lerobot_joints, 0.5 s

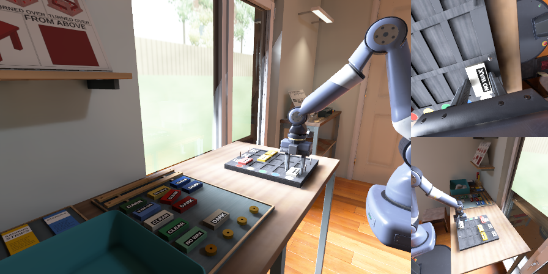R joints 4 28 106 0 46 94, 427 -25 39, 0 0 -100, -99 13 0, 45. Torso joints 427. Base. Camera 313 886 395, 49 -84 -24, -87 -50 -1
{"j1.pos": 3.9, "j2.pos": 28.3, "j3.pos": 105.6, "j4.pos": -0.2, "j5.pos": 46.2, "j6.pos": 93.8, "grip.pos": 41, "t1.pos": 427.1, "forward.pos": 0.0, "left.pos": 0.0, "turn_left.pos": 0.0}

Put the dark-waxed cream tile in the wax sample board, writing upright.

{"j1.pos": 3.1, "j2.pos": 26.6, "j3.pos": 104.8, "j4.pos": -0.2, "j5.pos": 48.6, "j6.pos": 94.7, "grip.pos": 41, "t1.pos": 427.1, "forward.pos": 0.0, "left.pos": 0.0, "turn_left.pos": 0.0}
